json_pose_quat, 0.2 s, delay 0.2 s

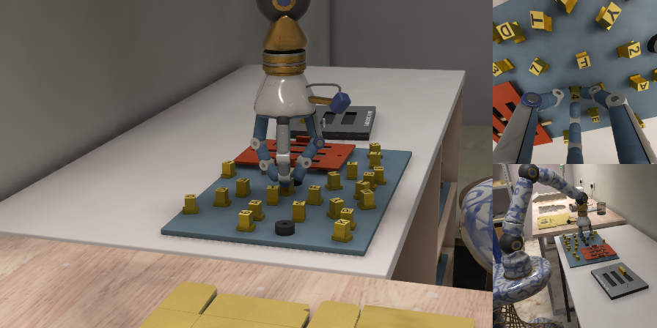R 468 172 40, 0 0 -100, 74 67 0, 19, tips 0 -17 146, 15 9 146, -15 9 146. Base. Camera 165 1185 395, 32 -90 -31, -94 -33 -3
{"arm": {"position": [0.468, 0.172, 0.040], "rotation": [0.001, 0.405, 0.914, 0.001], "gripper": 0.019, "thumb": [0.000, -0.017, 0.146], "index": [0.015, 0.009, 0.146], "middle": [-0.015, 0.009, 0.146]}, "base": [0.000, 0.000, 0.000]}

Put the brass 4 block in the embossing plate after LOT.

{"arm": {"position": [0.468, 0.172, 0.031], "gripper": 0.000, "thumb": [0.000, -0.014, 0.144], "index": [0.008, 0.005, 0.143], "middle": [-0.008, 0.005, 0.143]}}
